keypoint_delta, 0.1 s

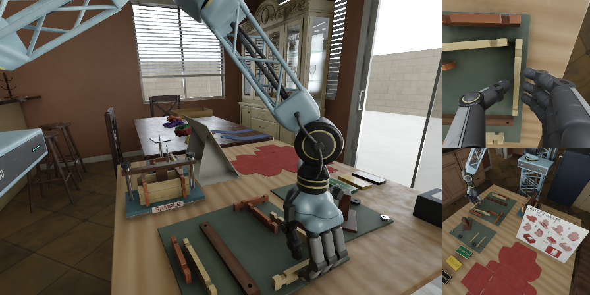R 177 390 408, 0 100 0, 44 0 -90, 23, tips 0 -24 176, 30 22 179, 0 22 178, -30 22 178. Base. Camera 439, -1 29 96, 100 4 0

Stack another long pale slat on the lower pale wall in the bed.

R500508500499501504503501496t500500500i500500500m500500500 B500500500
